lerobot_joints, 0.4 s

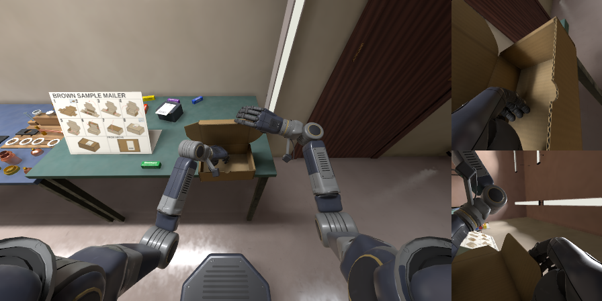R joints 33 40 -35 77 114 -69 -115, 576 -73 1015, 63 70 -33, -38 66 65, 58, tips 9 11 124, 21 85 126, 4 83 125, -13 83 121, -27 86 109. L joints -9 25 -8 88 18 -77 -35, 529 32 797, 13 8 -99, -63 78 -2, 63, tips 13 -6 124, 21 -84 125, 4 -85 125, -13 -86 122, -28 -88 109. Torso joints 523. Base. Head 0 49. Camera 107 -2 1382, 66 0 -75, 0 -100 0
{"right_j1.pos": 33.2, "right_j2.pos": 39.9, "right_j3.pos": -35.2, "right_j4.pos": 76.7, "right_j5.pos": 113.5, "right_j6.pos": -69.4, "right_j7.pos": -115.2, "right_grip.pos": 60, "right_thumb_x.pos": 8.6, "right_thumb_y.pos": 11.3, "right_thumb_z.pos": 124.1, "right_index_x.pos": 21.2, "right_index_y.pos": 85.2, "right_index_z.pos": 125.9, "right_middle_x.pos": 3.8, "right_middle_y.pos": 83.0, "right_middle_z.pos": 125.1, "right_ring_x.pos": -12.7, "right_ring_y.pos": 83.3, "right_ring_z.pos": 121.3, "right_little_x.pos": -27.3, "right_little_y.pos": 85.8, "right_little_z.pos": 108.9, "left_j1.pos": -8.7, "left_j2.pos": 25.3, "left_j3.pos": -8.2, "left_j4.pos": 88.4, "left_j5.pos": 18.1, "left_j6.pos": -77.1, "left_j7.pos": -35.1, "left_grip.pos": 66, "left_thumb_x.pos": 13.1, "left_thumb_y.pos": -6.2, "left_thumb_z.pos": 124.0, "left_index_x.pos": 21.3, "left_index_y.pos": -83.6, "left_index_z.pos": 124.8, "left_middle_x.pos": 3.7, "left_middle_y.pos": -84.7, "left_middle_z.pos": 125.2, "left_ring_x.pos": -12.6, "left_ring_y.pos": -85.9, "left_ring_z.pos": 121.8, "left_little_x.pos": -27.7, "left_little_y.pos": -87.7, "left_little_z.pos": 109.2, "t1.pos": 523.2, "forward.pos": 0.0, "left.pos": 0.0, "turn_left.pos": 0.0, "pan.pos": 0.0, "tilt.pos": 48.7}

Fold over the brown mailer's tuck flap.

{"right_j1.pos": 34.5, "right_j2.pos": 34.4, "right_j3.pos": -36.4, "right_j4.pos": 75.2, "right_j5.pos": 110.3, "right_j6.pos": -71.0, "right_j7.pos": -114.9, "right_grip.pos": 43, "right_thumb_x.pos": 15.3, "right_thumb_y.pos": 24.6, "right_thumb_z.pos": 123.4, "right_index_x.pos": 21.1, "right_index_y.pos": 79.6, "right_index_z.pos": 125.7, "right_middle_x.pos": 3.8, "right_middle_y.pos": 79.4, "right_middle_z.pos": 125.1, "right_ring_x.pos": -12.7, "right_ring_y.pos": 79.3, "right_ring_z.pos": 121.3, "right_little_x.pos": -27.3, "right_little_y.pos": 81.8, "right_little_z.pos": 108.9, "left_j1.pos": -8.3, "left_j2.pos": 24.1, "left_j3.pos": -7.9, "left_j4.pos": 87.4, "left_j5.pos": 18.9, "left_j6.pos": -75.4, "left_j7.pos": -36.3, "left_grip.pos": 64, "left_thumb_x.pos": 15.1, "left_thumb_y.pos": -8.5, "left_thumb_z.pos": 124.6, "left_index_x.pos": 21.3, "left_index_y.pos": -84.6, "left_index_z.pos": 125.0, "left_middle_x.pos": 3.7, "left_middle_y.pos": -84.9, "left_middle_z.pos": 125.2, "left_ring_x.pos": -12.5, "left_ring_y.pos": -86.1, "left_ring_z.pos": 121.8, "left_little_x.pos": -27.6, "left_little_y.pos": -87.7, "left_little_z.pos": 109.2, "t1.pos": 522.1, "forward.pos": 0.0, "left.pos": 0.0, "turn_left.pos": 0.0, "pan.pos": -0.2, "tilt.pos": 48.7}
